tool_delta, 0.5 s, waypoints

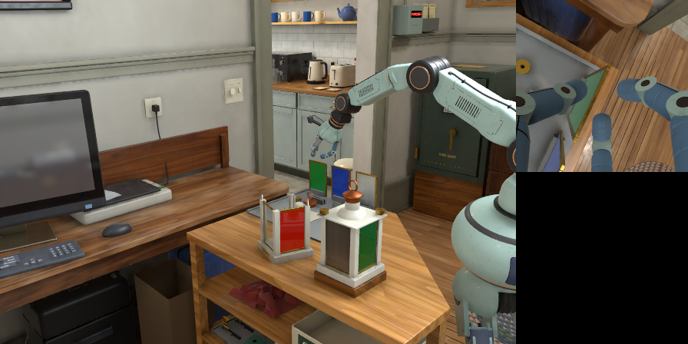R 220 509 1864, -38 82 42, 74 -1 67, 30, tips 0 -23 147, 20 12 147, -20 11 147. Base. Camera 693, -1 30 95, 100 3 0

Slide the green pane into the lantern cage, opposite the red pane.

R500507508499501502500i500500500m500500500 B500500500
